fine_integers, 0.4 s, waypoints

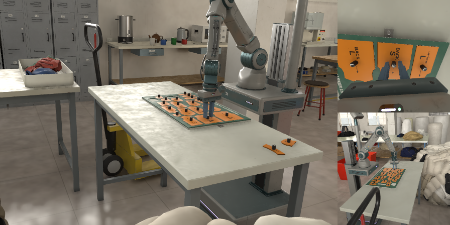R 434 161 853, 0 0 -100, 99 16 0, 24. Base. Camera 1275 1430 1329, -43 -85 -30, -90 44 4
43432,16117,85300,-20295,-23962,65,2389,0,0,0

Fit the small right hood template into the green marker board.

41613,19909,88218,-20297,-23965,53,3189,-3,0,-3
